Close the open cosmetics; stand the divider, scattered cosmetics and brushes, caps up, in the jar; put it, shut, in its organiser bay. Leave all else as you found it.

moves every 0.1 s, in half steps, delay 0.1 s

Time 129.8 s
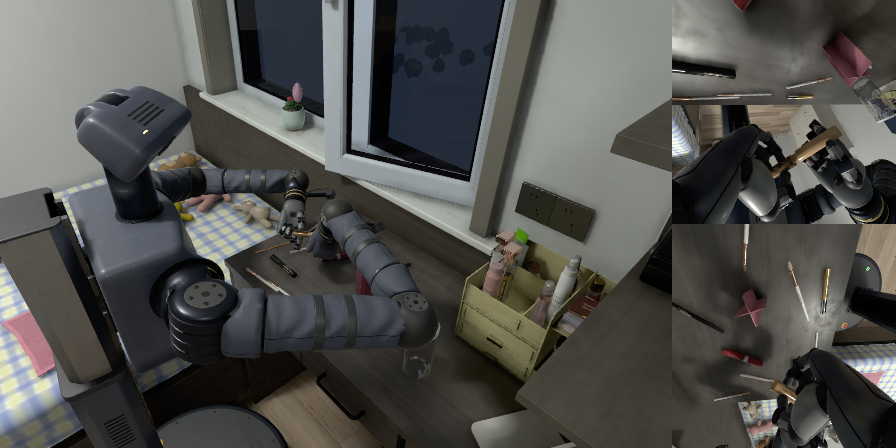C534 R496675493487534593481591464003t518533606i518558608m507545563r490543556l478541551e534638386 L479669486513466407517408536004t517467606i518441607m506455563r490458556l478458551e395662542

L511502500513500500500
L504500500528504502500
L500498500556510503500e527442519
L501496498582514504500
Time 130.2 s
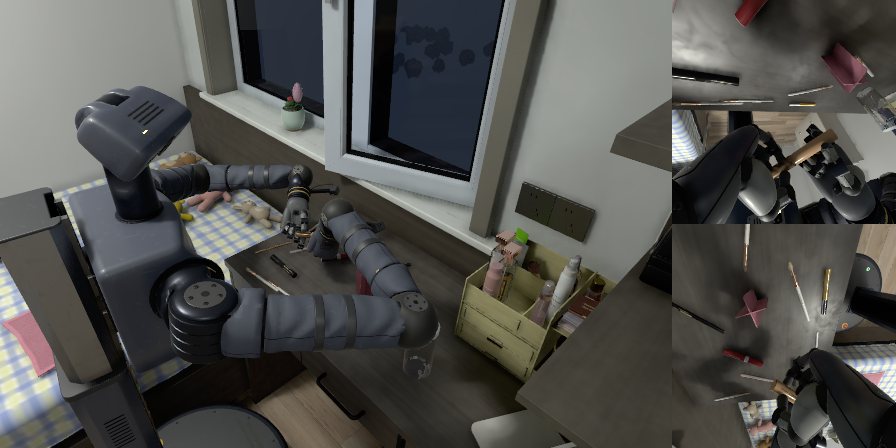C534 R496675493487534593481591464003t518533606i518558608m507545563r490543556l478541551e534638386 L480670486511481402518404520003t517467606i518441607m506455563r490458556l478458551e398660543

L503496499592516505500
L503498499590516506500
L502498501569512503500
L502498501545506503500
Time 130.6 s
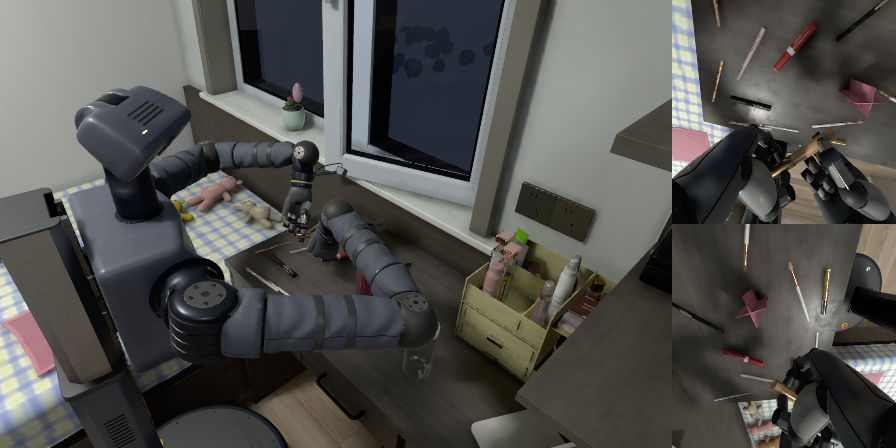C534 R496675493487534593481591464003t518533606i518558608m507545563r490543556l478541551e534638386 L480672486499544410520412457003t517467606i518441607m506455563r490458556l478458551e409644546

L502498501522504501500
L502500501507502499500
L500500500
hold
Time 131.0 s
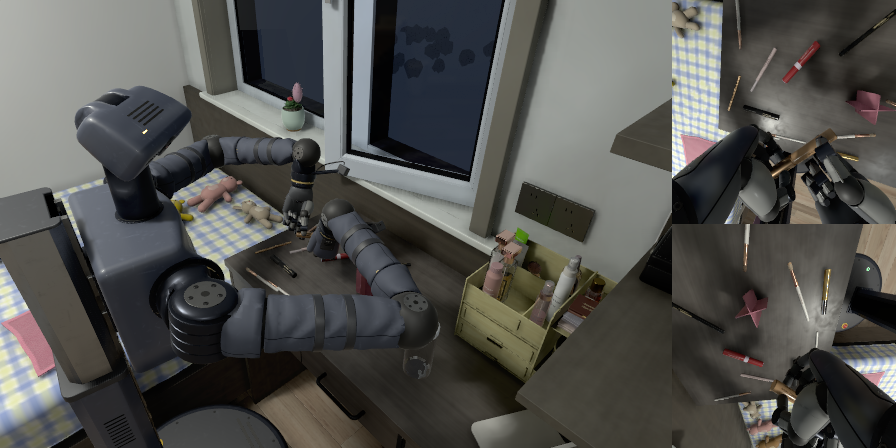C534 R496675493487534593481591464003t518533606i518558608m507545563r490543556l478541551e534638386 L480672487497556417519419444003t517467606i518441607m506455563r490458556l478458551e414639545

Lt501496499i501506497r500499499
Lt501499503i500503504m500501504
Lt502509513i499488515m499503521r500500501
Lt496528518i500468518m498485550r500500503l500500501
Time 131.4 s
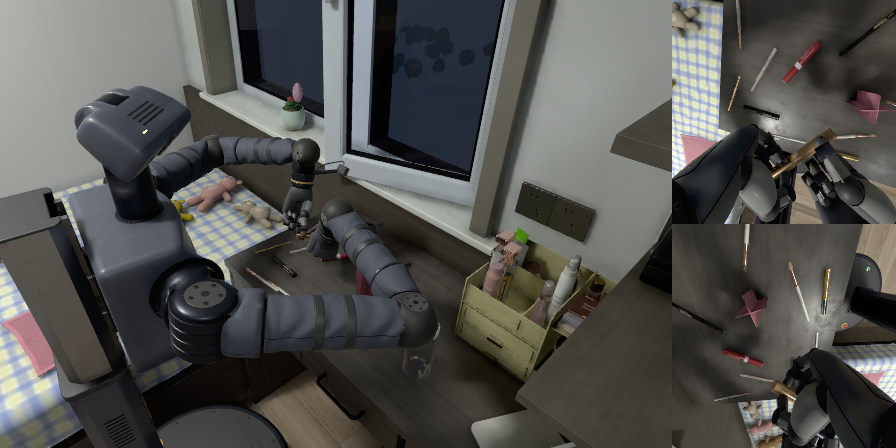C534 R496675493487534593481591464003t518533606i518558608m507545563r490543556l478541551e534638386 L480672487497556417519419444005t517468609i518441611m506456566r490457556l478458551e414639545

Lt498536513i505458510m499453555r500502507l500501503
L500500500t499531504i505472501m499437537r500502508l500502504
Lt500519499i505486498m502453512l501502507
Lt500509498i503494498r500501503l501501505
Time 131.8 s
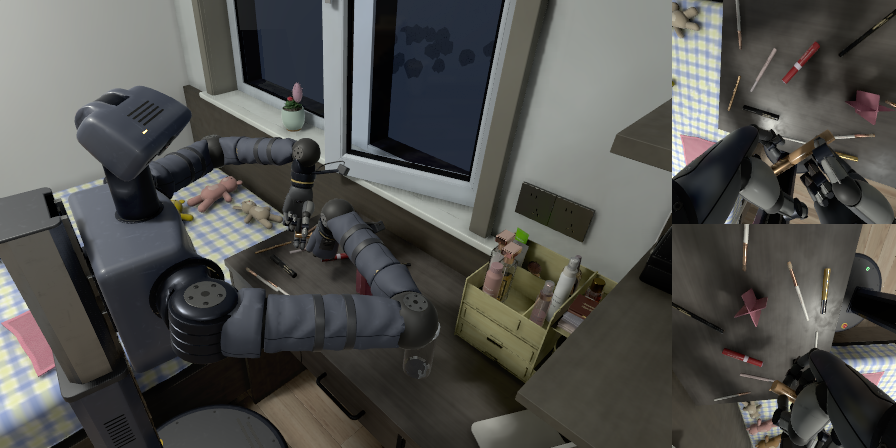C534 R496675493487534593481591464003t517533606i518558608m507545563r490543556l478541551e534638386 L480672487497556417519419444089t516506625i522399625m505406626r490459564l478460555e414639545

Lm501494499r500500502l501500504
hold
R502498501500502500500 L499498502t499495501i500507501m500504500
R502496505501508503500 L500494509t500486501i500517501m500512500
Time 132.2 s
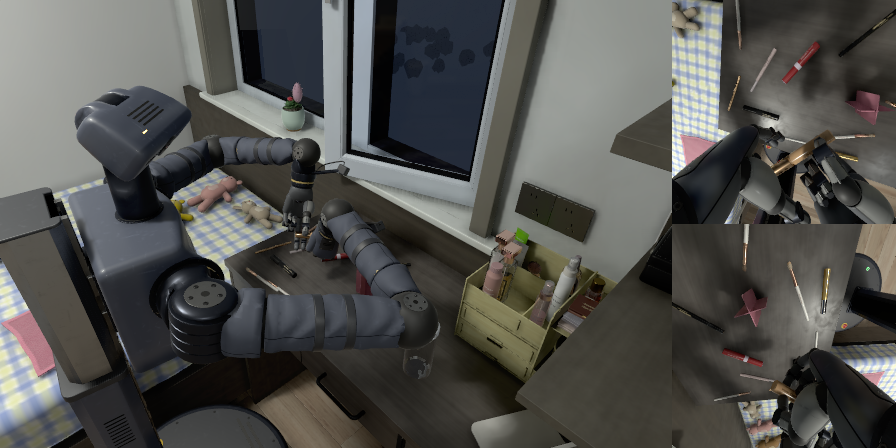C534 R496674493487534593481591464003t517533606i518558608m507545563r490543556l478541551e534638386 L480672487497556417519419444096t515512623i524395624m506394625r490460566l479461560e414639545

R501494512504516506500 L501488518t500485501m500512500
R501492518506524511500 L500484529t500488500i500513500m500512500
R500492520509532515500 L502480538t500489500i500513500m500512500
R501490522513540515500 L503476552502496496500t500487500i500513500m500512500
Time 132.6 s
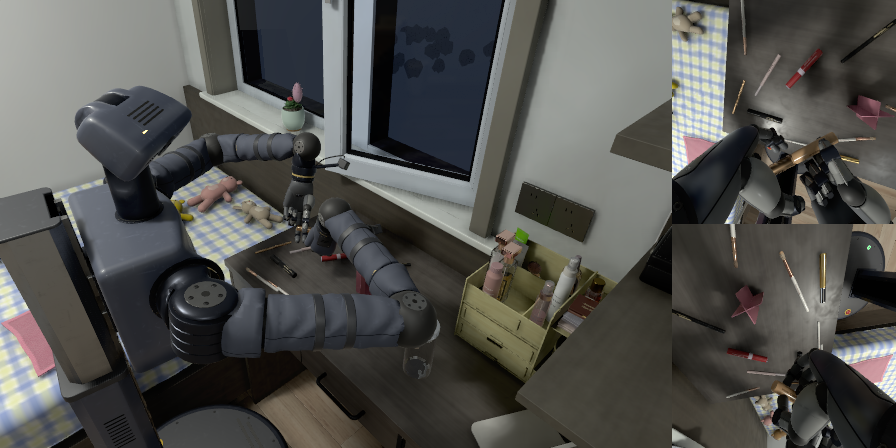C534 R497673496499531595470591471003t517533606i518558608m507545563r490543556l478541551e534639387 L480670492497556417519419444068t515495624i524414625m506410625r490460566l479461560e413638546

R500490524517546516500 L501470564501490492500t500488500i500512500m500512500
R500490524519548515500 L500464572503486488500t500490500i500505500m500512500
R499490526521550512500 L499460579505480485500t500492500i500504500m500510500
R501490527524552511500 L499456579507476479500t500497500i500503500m500505500
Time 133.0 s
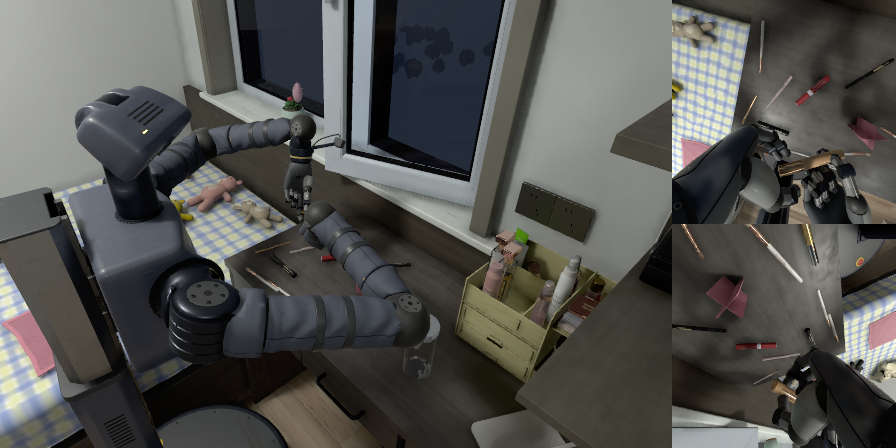C534 R498670502534518592453588500003t517533606i518558608m507545563r490543556l478541551e531646393 L481661509511558419518419444037t515480625i524427625m506427625r490460566l479461560e404634548

R500490529524552509500 L498456576508472477500t500497500m500503500
R500490529524548504500 L498460567508470477500t500497499m500502499r500500499l500500499
R501490527523546502500 L500464557508470477500t500499500m500501500r499500500
R503490523521538498500 L502472538507474479500
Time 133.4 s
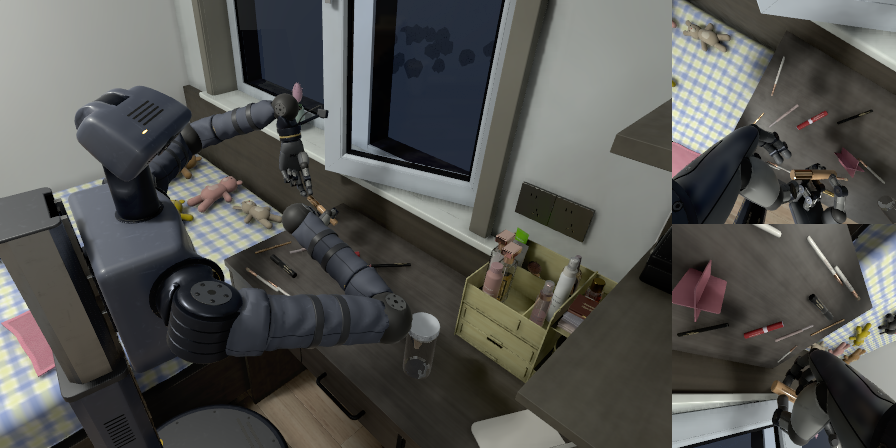C534 R500668507561506579454584529003t517533606i518558608m507545563r490543556l478541551e527654401 L482653523535558427516419443031t515476624i524430625m506430625r490460566l479461559e395632550

R503492521515530496500 L506484520506480483500e469492501
R501494516510524498500 L509496504503486488500
R501494512507518499500 L511502494502492495500r501500500
R501498507505508498500 L508504493501496498500
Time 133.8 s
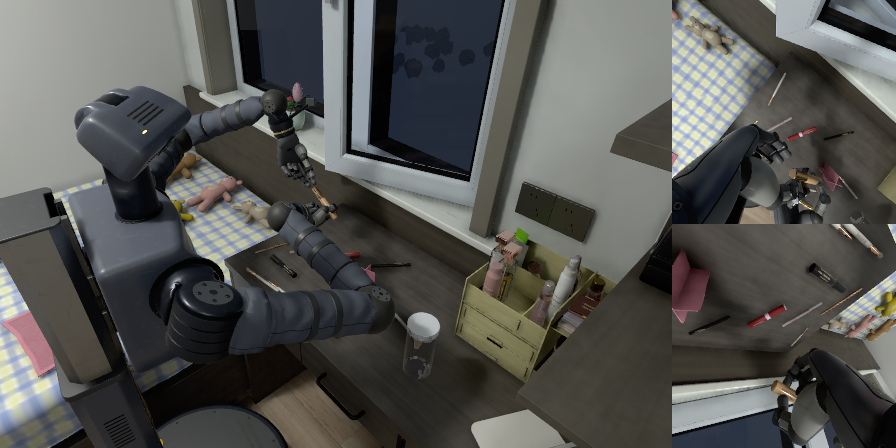C534 R501666511577498564464581546003t517533606i518558608m507545563r490543556l478541551e521659411 L484650527551556435515420443032t515477625i524430625m506430625r490460566l479461559e388630550

Ll500500501
hold
hold
hold
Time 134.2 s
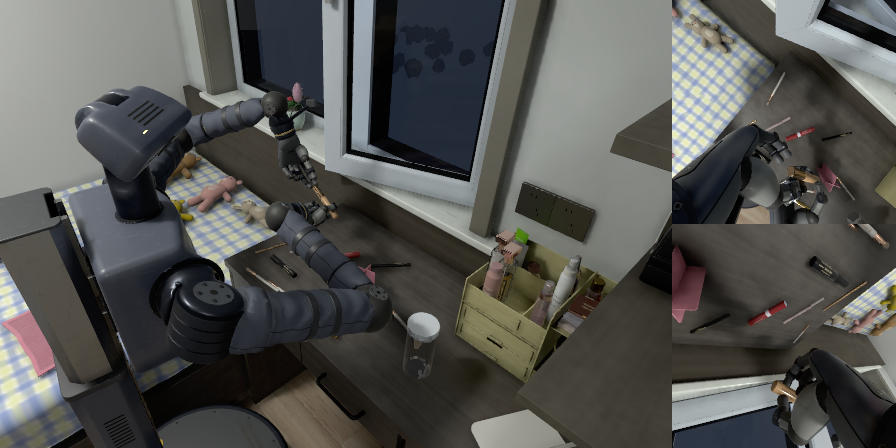C534 R501666512578496562465580549003t517533606i518558608m507545563r490543556l478541551e519660413 L485651526552556435515420443032t515477625i524430625m506430625r490460566l479461560e389630550

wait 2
L506508492501500498500
L510514483499498497500
L511516481
L510512483
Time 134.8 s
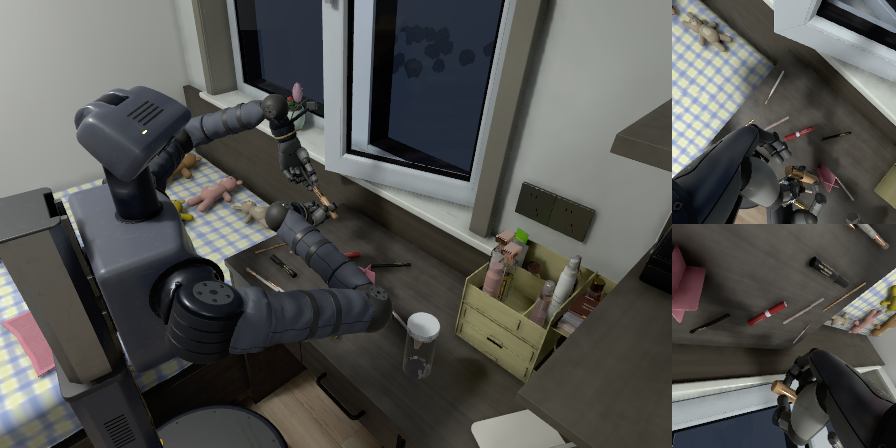C534 R501666512578496562465580549003t517533606i518558608m507545563r490543556l478541551e519660413 L486652525553555436515419443032t515477625i524430625m506430625r490460566l479461560e389631550

L507508490501500498500
hold
hold
Lt500495500i500503500m500504500
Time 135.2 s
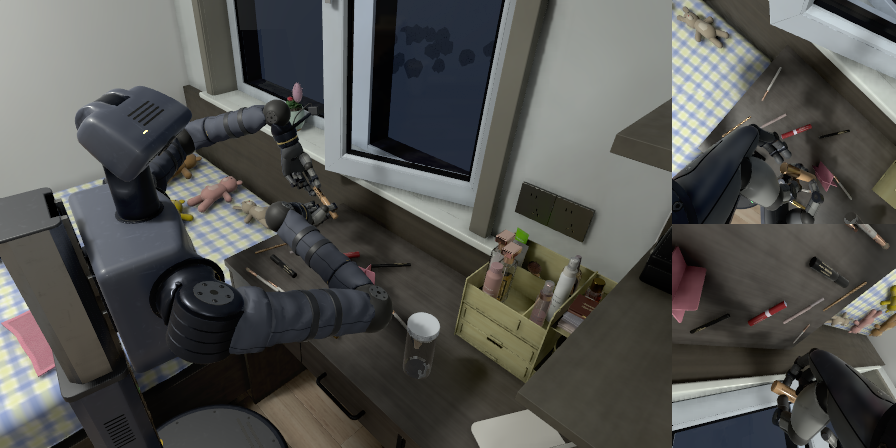C534 R501666512578496562465580548003t517533606i518558608m507545563r490543556l478541551e519660413 L488654523553555436514419443032t515477625i524430625m506430625r490460566l479461560e390632550

Lt500494500i500504500m500505500
Lt500494500i500504500m500505500
Lt500495500i500504500m500505500
Lt500495500i500504500m500505500
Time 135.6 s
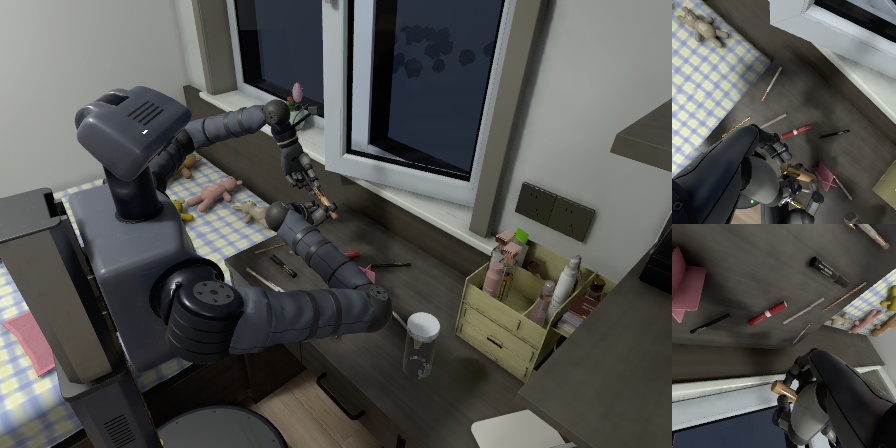C534 R501666512578496562465580548003t517533606i518558608m507545563r490543556l478541551e519660413 L488654523553555436514419443022t515471625i524434625m506435625r490460566l479461560e390632550

Lt500495500i500504500m500505500
Lt500495500i500504500m500505500
Lt500495500i500504500m500505500
Lt499500499i500505500m500500499
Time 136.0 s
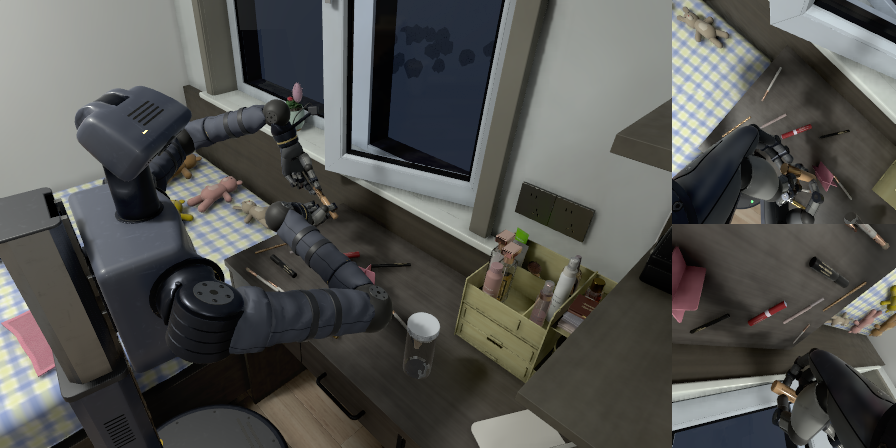C534 R501666512578496562465580548003t517533606i518558608m507545563r490543556l478541551e519660413 L488654523553555436514419443011t516466625i524440625m506440626r490460566l479461560e390632550

Li500505500m500500499
Li500505500
Lt500494499i499500499m500503499l500500499
Lt501489498i499501499m500505499r500500497l500500497
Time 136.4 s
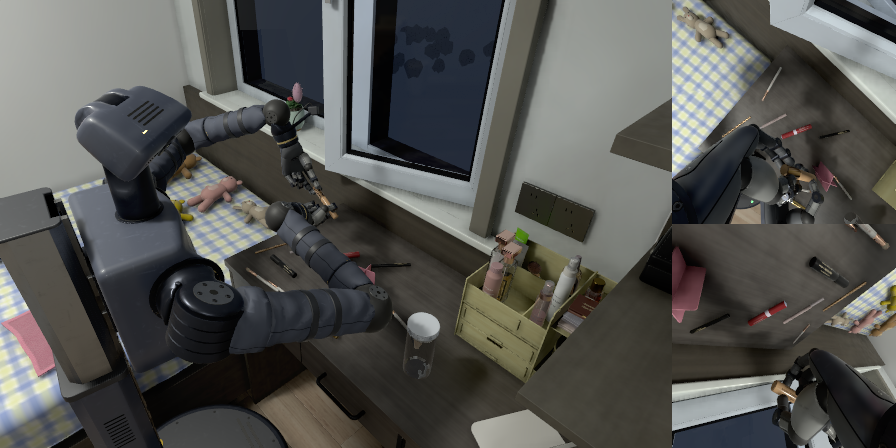C534 R501666512578496562465580549003t517533606i518558608m507545563r490543556l478541551e519660413 L488654523553555436514419443011t515468624i524444626m506440625r490460566l479461560e390632550

Lt501492498i499500499m500503499
Lt501494499m500504499r500500497l501500497
Li500502499m500504498r500500497l501499498
Ll500499498
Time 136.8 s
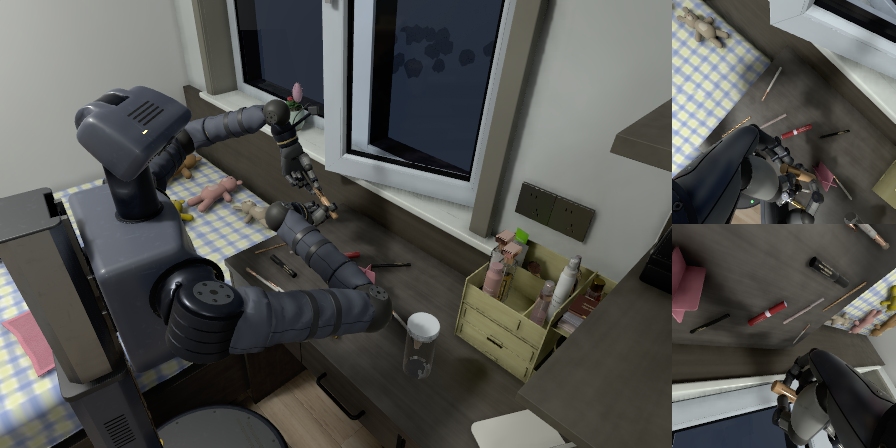C534 R501666512578496562465580548003t517533606i518558608m507545563r490543556l478541551e519660413 L488654523553555436514419443009t515465625i524442625m506440626r491460563l479460556e390632550

hold
Lr499499498l500500499
hold
R500498500498498504500 L500500500505506494500
R500498500495496506500 L500500500515514482500
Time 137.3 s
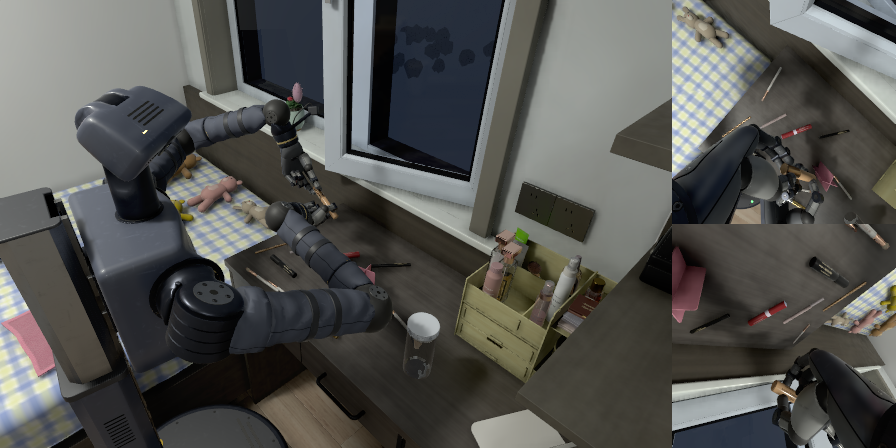C534 R501666512578497563464580548003t517533606i518558608m507545563r490543556l478541551e520659413 L488654523553555435512420441009t516465625i524442625m506440625r490459560l478460555e389632550

R500498500491492509500 L500500500528528467500
R500498500487488514500 L498500499539540454500
R501498498485486518500 L499500497544544447500
R501498498485484518500 L499500497545546446500t499494498i499503499l500500499
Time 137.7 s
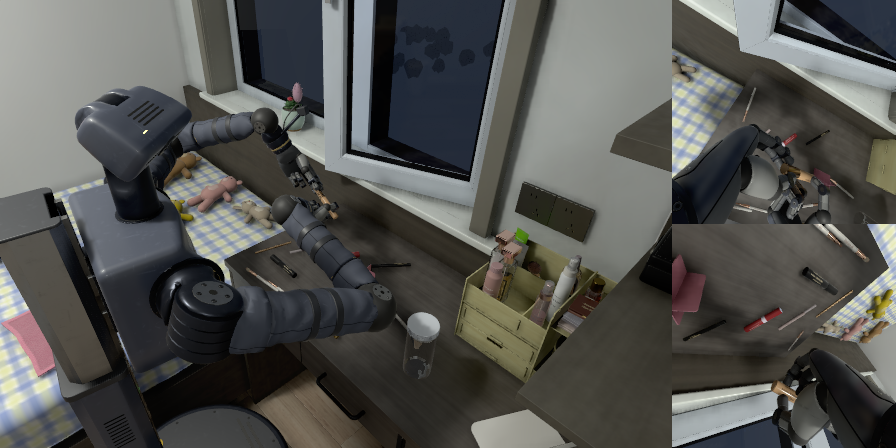C534 R501666512573508568455580539003t517533606i518558608m507545563r490543556l478541551e521658412 L488654523553555436477436426009t516465625i524442625m506440625r490459560l478460554e382634550

R501500498485484518500 L499500497545546446500t499493497m500505498r500499499
R500498500485486518500 L500500500545544446500r500499498l500499499
R502498501486486516500 L500500500543544449500l501499499
R500500500488486517500 L498500499540542450500e461498489
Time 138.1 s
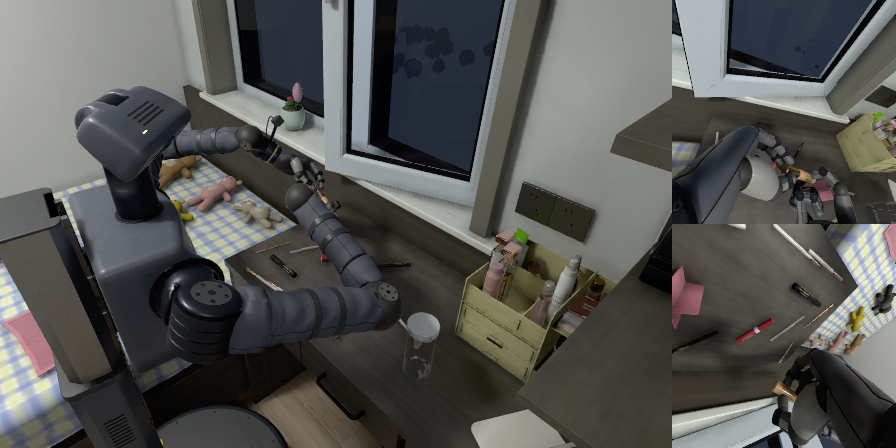C534 R500666512563525574441577524003t517533606i518558608m507545563r490543556l478541551e523654410 L488655522553555436433481428009t516465624i524442625m507441625r490458558l478459553e368638547

R501500498489488515500 L500500500535536457500
R501498498491490511500 L500500500530530463500
R502498501491492509500 L500500500526528466500t499494499m499504499l500500499e496530494
R502500501491492509500 L500500500526528468500t499495499i500502500m500503499l500501500e500554491
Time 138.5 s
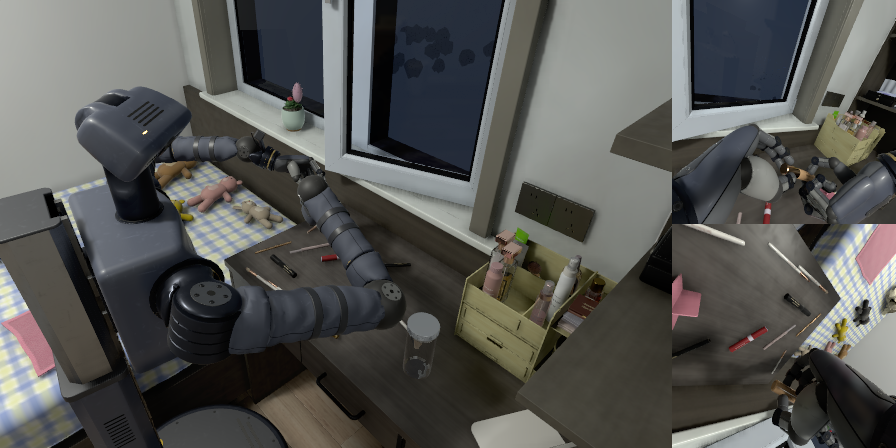C534 R500667512553537576432572513003t517533606i518558608m507545563r490543556l478541551e525652409 L488655522553555436417521449009t516465624i524442625m507441625r490458558l479459553e362638545

R500500500491492511500 L502502501528528467500t499494499m500503499r500500501e510574487
R500500500491492511500 L503502499529530465500l500500501
R500500500491490511500 L501502498533534462500
R500498500489486515500 L498500499539540454500
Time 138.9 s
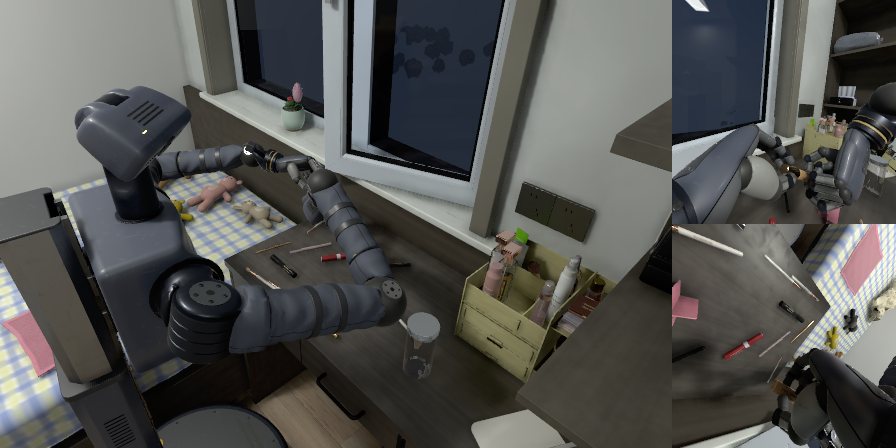C534 R500667512545546576425567503003t518533606i518558608m507545563r490543556l478541551e525651409 L488655522553555435417550475009t516466625i524442625m506441625r490458559l478459553e364653543

R502498501486486516500 L500500500544544447500t499493498m500504498
R503500499485486518500 L502502501545546446500i499503499
R501498498485486518500 L503502499545546446500t499492498r500500499
R501498498485486518500 L501500498546546446500l501500499
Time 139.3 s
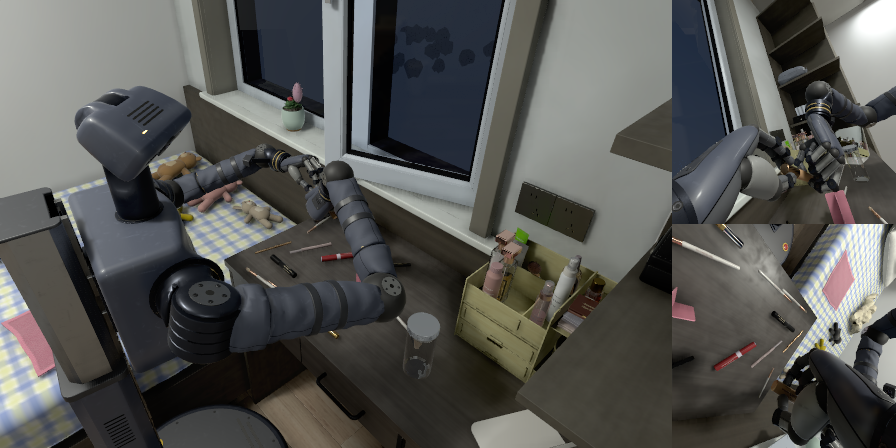C534 R499667512530559575418556489003t517533606i518558608m507545563r490543556l478541551e525649410 L488655523553555435443580520009t516466625i524442625m507441625r490458559l478459553e377671537

R502498501485484518500 L501500498546546446500t499493498
R500500500486484516500 L501500498546546446500m499505498
R500500500486486516500 L500500500546546446500e581476506
R500498500485486518500 L501500498546546446500e574460512
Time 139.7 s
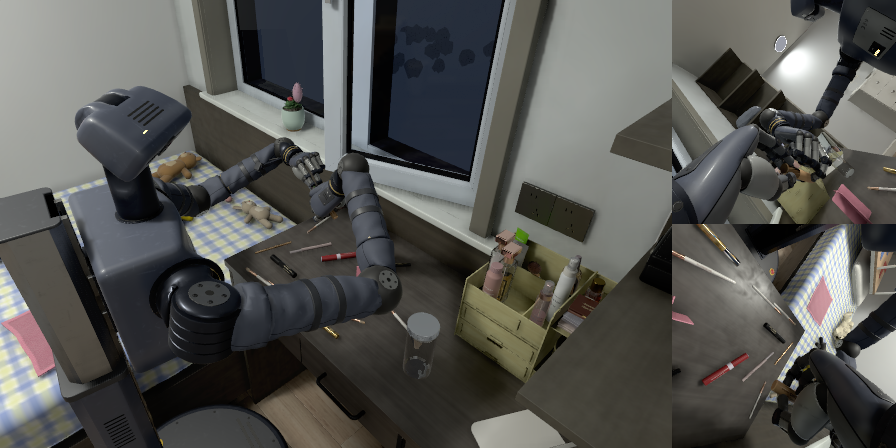C534 R499668512513570571414543473003t518533606i518558608m507545563r490543556l478541551e523648414 L488655523554554436492579560009t516465625i524442625m506441625r490458558l479459553e396674535

R500498500485486518500 L501500498546546448500
R500500500486486516500 L500500500546546448500e562456508
R500500500486486516500 L503500499546546446500e545444516
R500498500485486518500 L501500498546546446500t499494498m500504499e529432524
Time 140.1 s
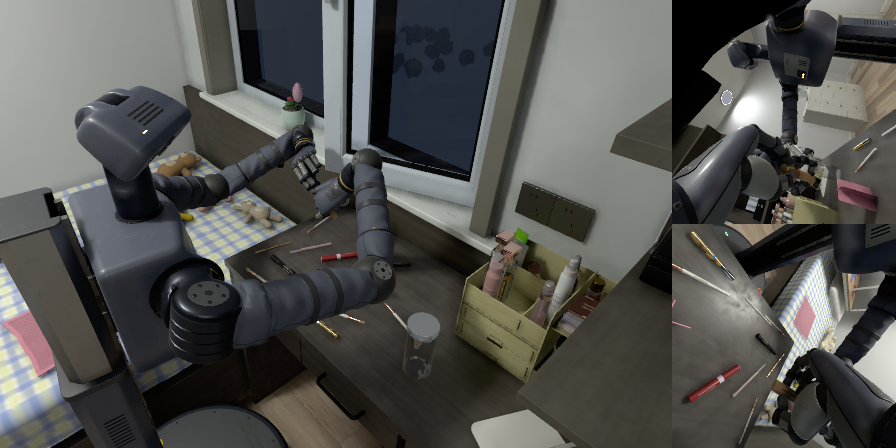C534 R498668511496578563413528460003t518533606i518558608m507545563r490543556l478541551e520646419 L488655522554554435544547576009t516465625i524442625m506441625r490458558l479459553e411666537

R500498500485486518500 L500498500546546446500t499495499i500502499m500503499e510424526
R499500502486486516500 L500498500546546446500r500500501l500500501e498420528
R499500502487486514500e481474531 L500500500541540453500t497495499e495432522
R500500500491490511500 L500500500528528467500e494458513
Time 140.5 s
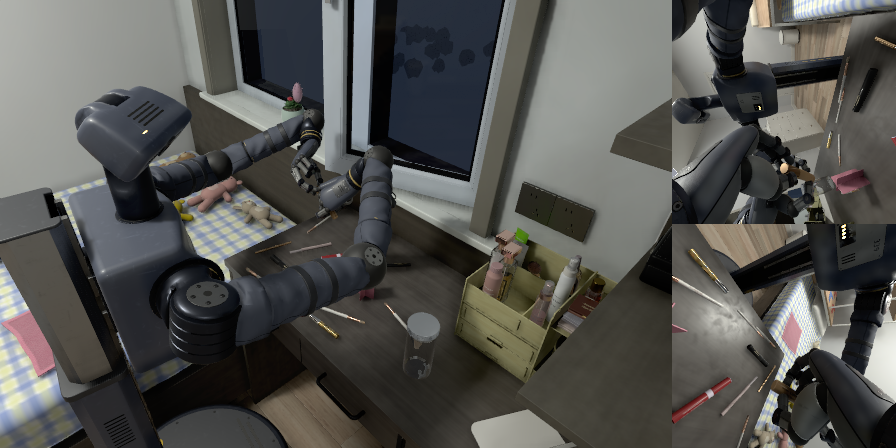C534 R498668511479582553415512448003t518534606i518559609m507545563r490543556l478541551e516643426 L488655522554555436578497562008t517465625i524442625m506442625r490458558l479459553e415650543

R503498499496496505500 L501500498515518481500
R501500498497498501500 L501500498508508493500
hold
hold
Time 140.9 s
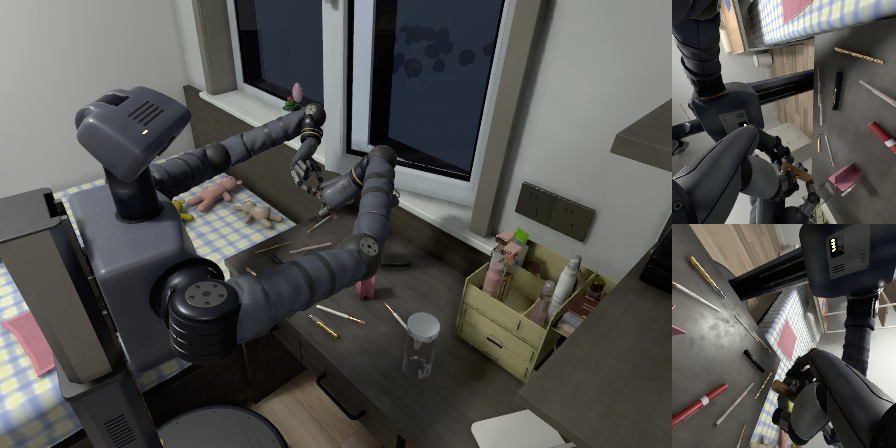C534 R498668511474583549417507445003t518534606i518559609m507545563r490543556l478541551e514640429 L488655522553555436583480552008t515465625i524441625m506443625r490458559l478459553e414644544

Lt499496498m501500500
Lt500498500i500502500m501500500
R500500500 Lt500501500i500499500m500499500
Lt500502500i500498500m499498500
Lt500503500i500497500m499496500
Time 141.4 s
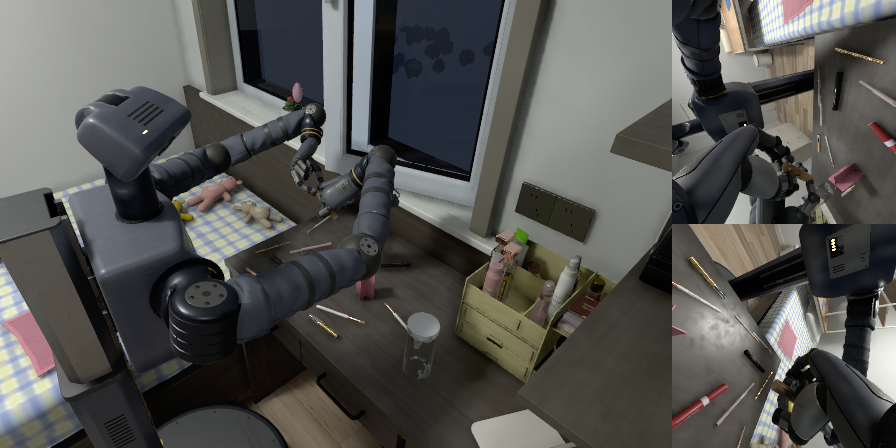C534 R498668511474583549417507445003t518534606i518559609m507545563r490543556l478541551e514640430 L488655522553555436583481552010t515466625i525439626m506442625r490458559l478459553e414644544

Lt500504500i500496500m500495500
Lt500510500i500491500m500490501r500500502l500500502
Li499493500m501491501r500502503
Ri502492495l500501500 Lr500502504
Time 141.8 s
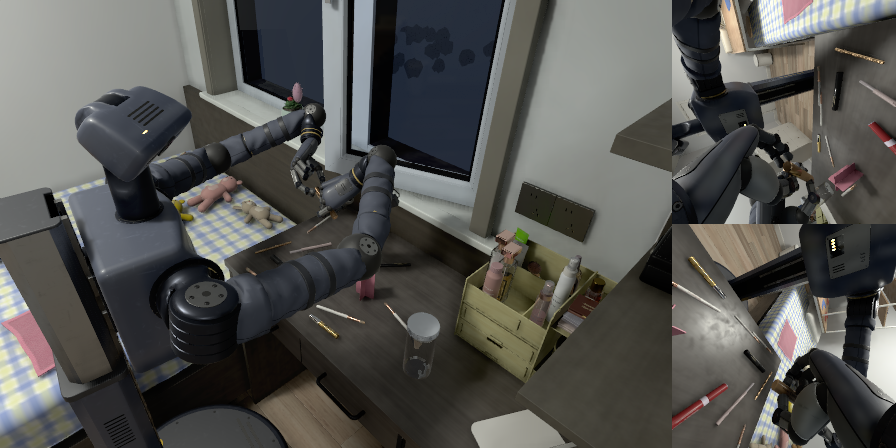C534 R498668511474583549417507445003t518534606i518559609m507545563r490543556l478541551e514640430 L488655522553555436583481552025t515474625i525432626m505434625r490458560l478459555e414644544

Lr500502503l500500502
Lr500500502
Lr500500502l500500502
Lr500500502
